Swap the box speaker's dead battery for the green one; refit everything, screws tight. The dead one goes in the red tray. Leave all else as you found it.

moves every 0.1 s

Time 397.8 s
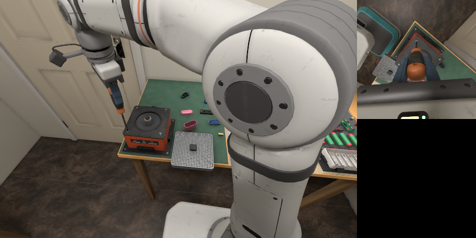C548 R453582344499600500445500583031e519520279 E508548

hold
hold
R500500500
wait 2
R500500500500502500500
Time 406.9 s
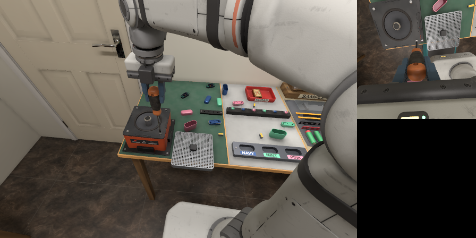C548 R483580339500600499598500482031e536516264 E508548

R501501500501444500500
R501504500500464500500
R501508499500489500500
R499507500500521500500
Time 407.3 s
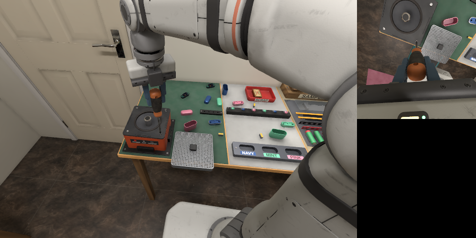C548 R483581339500600500594500533031e536516263 E508548

R499503500500546500500
R498503501500558500500
R498503501500560500500
R498503501500561500500
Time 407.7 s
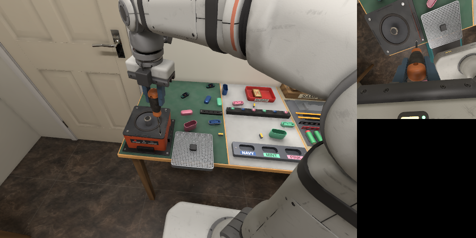C548 R483581339500600500588500453031e536516264 E508548

R498503502500561500500
R498503502500561500500
R499503502500561500500
R499503502500561501500
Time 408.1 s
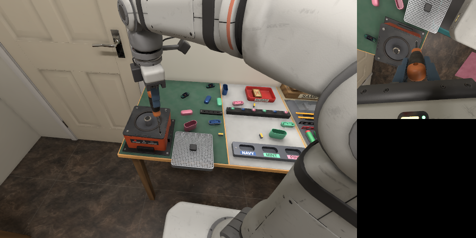C548 R482581340501600500522500402031e536516264 E508548

R500503502500561501500
R499503502500561500500
R500503502500561500500
R500503502501561500500
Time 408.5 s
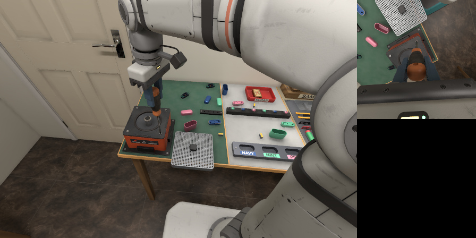C548 R483581340501600499450500414031e535516265 E508548

R501503502501561501500
R501503502501561500500
R501503502501561500500
R501503501501561500500
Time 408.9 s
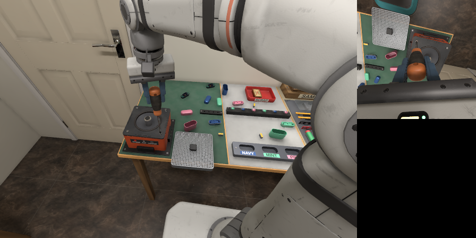C548 R483581340500600499400500492031e535516265 E508548

R501503501501561500500
R501503500501561500500
R501503500501561500500
R501503500501560500500
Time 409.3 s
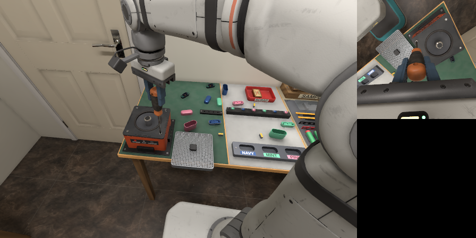C548 R484581340500600499429500570031e536516264 E508548

R501503500501557500500
R500503500501537500500
R500503501501516500500
R500503501
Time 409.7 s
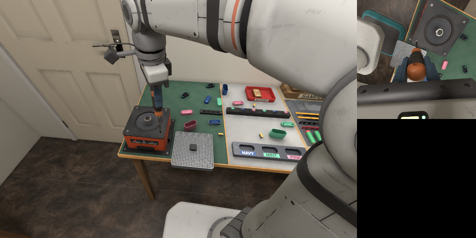C548 R484582340500600500464500593031e536516264 E508548

hold
R500502501
R500498501
R500494501500496500500
R500493502501476500500
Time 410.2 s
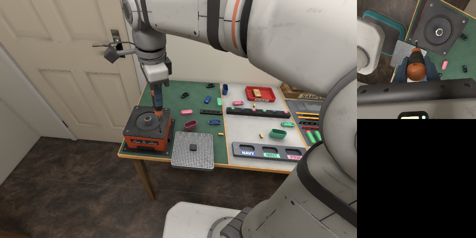C548 R484581340500600499463500593031e536516264 E508548

R499496501501455500500
R498499501500443500500
R499500501500440500500
R499500501500440500500
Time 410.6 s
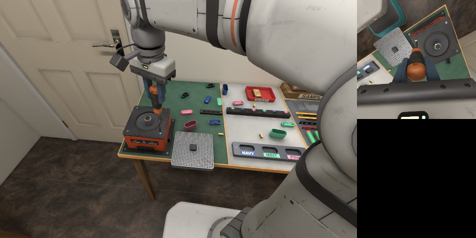C548 R484580340500600500410500544031e536516264 E508548

R499500500500441500500
R498500500500440500500
R498500500500440500500
R498499499500440500500
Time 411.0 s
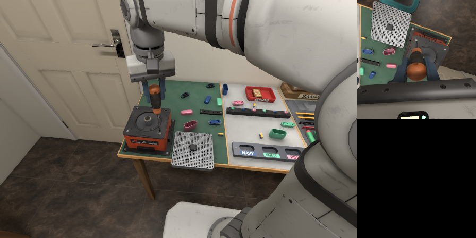C548 R483580340500600500408500462031e536516264 E508548

R499499499500441500500
R499500499500440500500
R499500499500440500500
R500500498500440500500
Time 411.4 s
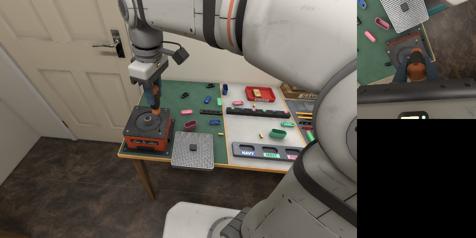C548 R482580340500600499469499405031e535516265 E508548

R500499498500440500500
R501499498501440500500
R500500499501440500500
R501500498500441500500
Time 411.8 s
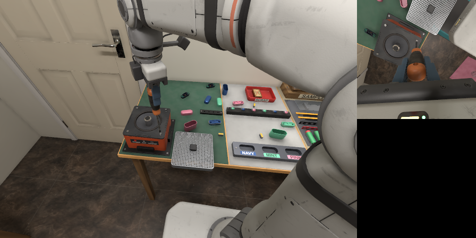C548 R482580339500600500551500414031e536516264 E508548

R501500499500441500500
R501499499500440500500
R502499499500440500500
R502500499500440500500
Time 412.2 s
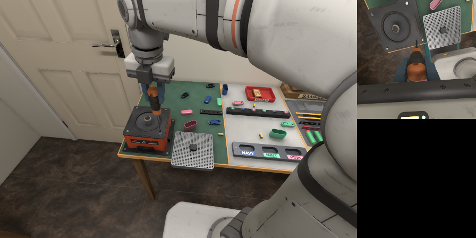C548 R483580339500600500598500482031e536516263 E508548

R502501500500444500500
R501504500500464500500
R500508500500490500500
R499507500500521500500
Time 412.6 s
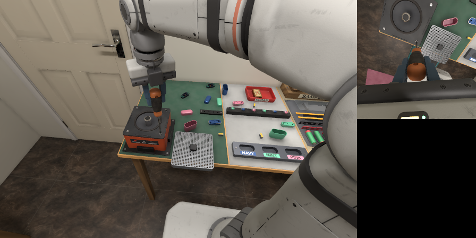C548 R483581339500600500594500534031e536516263 E508548

R499503500500545500500
R498503501500558500500
R498503501500561500500
R498503501500561500500
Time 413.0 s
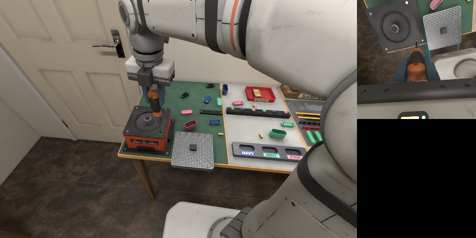C548 R483582339500600500593500462031e536516264 E508548

R498503501500560500500
R499503502500560500500
R499503502500561501500
R499503502500561501500
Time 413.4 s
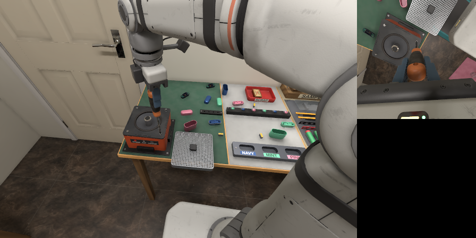C548 R483582339501600500543500410031e536516264 E508548

R499503502500561500500
R499503503500561500500
R500503502500561501500
R501503502501561501500
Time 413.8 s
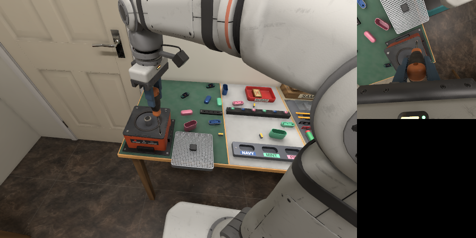C548 R483582340501600499450500413031e535516265 E508548

R500503502501561500500
R500503502500561500500
R501503502501561500500
R502503501501561501500
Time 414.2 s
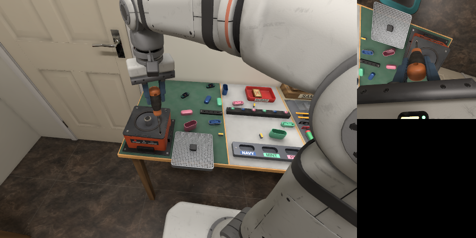C548 R483582340501600499404500471031e535516265 E508548

R502503501501561500500
R501503501501561500500
R501503500501561500500
R501503499501561500500
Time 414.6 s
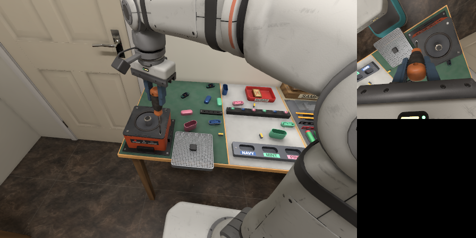C548 R484582340500600499422500562031e536516264 E508548

R500503500501557500500
R500503500500537499500
hold
R500503501501503500500
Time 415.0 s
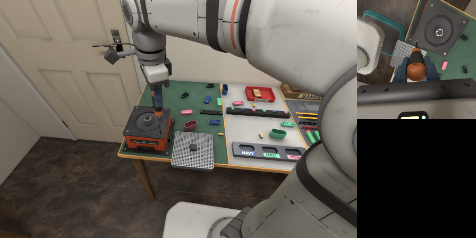C548 R484582340500600499464501593031e536516264 E508548

hold
hold
R500498501
R500494501501497500500
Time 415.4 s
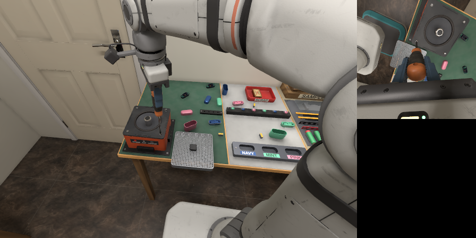C548 R484582340500600499464501593031e536516264 E508548

R500493501501477500500
R499497501500455500500
R498499501500443500500
R498500501500440500500
